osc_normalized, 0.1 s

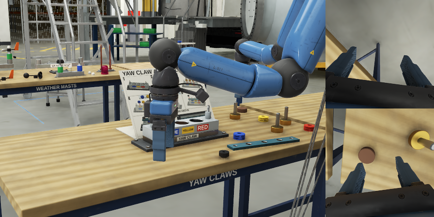R 334 -634 94, 0 1 -100, 31 95 1, 65. L 490 408 149, 0 0 -100, 0 100 0, 94. Base. Camera 303 1332 463, 20 -95 -22, -98 -21 1

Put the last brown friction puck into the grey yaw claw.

[-0.027, -0.066, -0.043, 0.000, 0.000, 0.000, -0.38, 0.000, 0.000, 0.000, 0.000, 0.000, 0.000, -1.00, 0.000, 0.000, 0.000]
